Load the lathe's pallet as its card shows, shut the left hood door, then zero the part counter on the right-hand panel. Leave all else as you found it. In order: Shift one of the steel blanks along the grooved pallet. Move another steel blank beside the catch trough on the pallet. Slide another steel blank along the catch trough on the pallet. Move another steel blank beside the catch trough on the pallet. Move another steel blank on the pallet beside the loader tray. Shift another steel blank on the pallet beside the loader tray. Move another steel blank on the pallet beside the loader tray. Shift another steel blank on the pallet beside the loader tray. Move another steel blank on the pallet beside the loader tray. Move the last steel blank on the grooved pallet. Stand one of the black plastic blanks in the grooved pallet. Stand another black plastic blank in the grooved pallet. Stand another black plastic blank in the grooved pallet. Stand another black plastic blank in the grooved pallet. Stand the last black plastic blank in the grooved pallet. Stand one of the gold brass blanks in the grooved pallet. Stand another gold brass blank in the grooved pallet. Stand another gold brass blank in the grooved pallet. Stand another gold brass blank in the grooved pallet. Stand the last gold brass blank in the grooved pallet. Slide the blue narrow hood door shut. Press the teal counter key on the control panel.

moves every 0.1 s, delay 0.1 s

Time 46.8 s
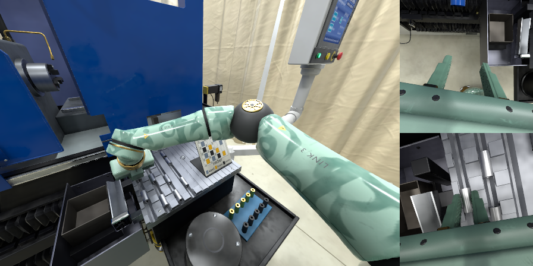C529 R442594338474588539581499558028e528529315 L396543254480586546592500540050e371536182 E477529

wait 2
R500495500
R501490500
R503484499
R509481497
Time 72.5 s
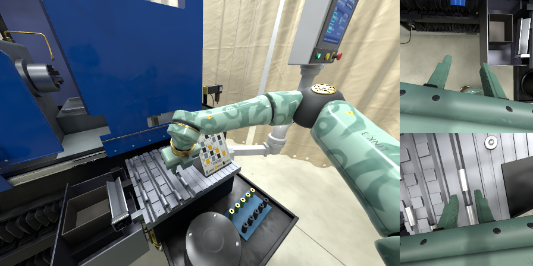C529 R483588336477591535581498558028e568522320 L396543255480586546592500540050e371536182 E477529

R507502490503500502500
hold
hold
hold
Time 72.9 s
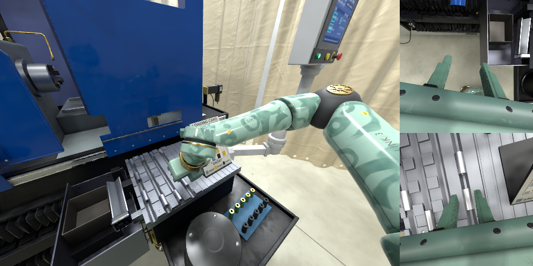C529 R486589332474588539581498559028e570523319 L396543255480586546592500540050e371536182 E477529

hold
hold
R500506500500500501500
R500512500
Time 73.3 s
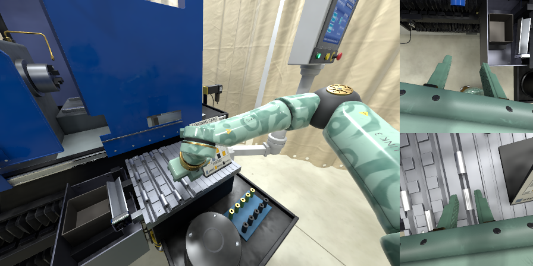C529 R486590332474588539581498559028e570523319 L396543255480586546592500540050e371536182 E477529

R500513499500501501500
R500510499
R500505499500500500500
R500502500500500500472
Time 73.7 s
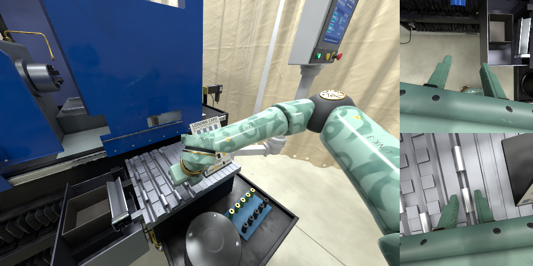C529 R486594332473588539581499558028e570526320 L396543255480586546592500540050e371536182 E477529

hold
hold
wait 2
R501496499
R500491500
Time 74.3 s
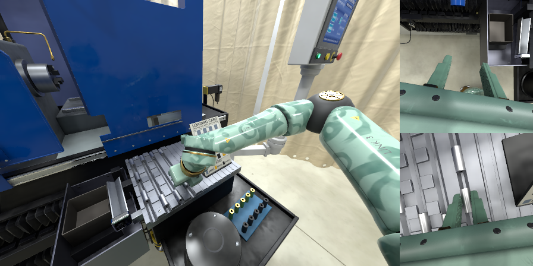C529 R486594332473588539581499558017e570526320 L396543255480586546592500540050e371536182 E477529

R497483501
R492479505
R478484515
R464493525
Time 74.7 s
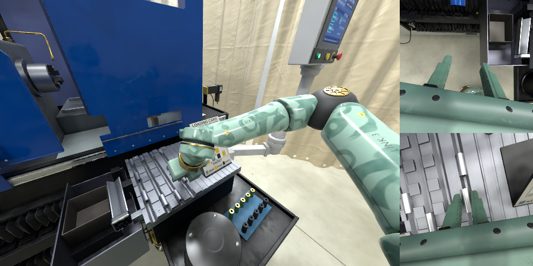C529 R483588334473588539581499558017e566522320 L396543255480586546592500540050e371536182 E477529

R453501532
R451504534
R462504527
R475502517
